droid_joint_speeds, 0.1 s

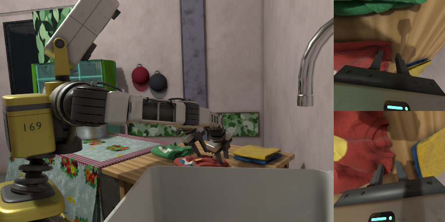R joints 80 4 -98 35 -93 48 -59, 679 -47 32, 43 20 -88, 90 1 44, 33. L joints 71 7 -67 35 63 -59 -67, 683 94 32, 40 -19 -90, 91 1 41, 35. Torso joints 308. Base. Camera -169 -877 400, 56 82 -12, 82 -56 -5

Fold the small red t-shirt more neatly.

[0.00, 0.00, 0.00, 0.00, 0.00, 0.00, 0.00, 0.70, 0.00, 0.00, 0.00, 0.00, 0.00, 0.00, 0.00, 0.68, 0.000, 0.000, 0.000, 0.00]
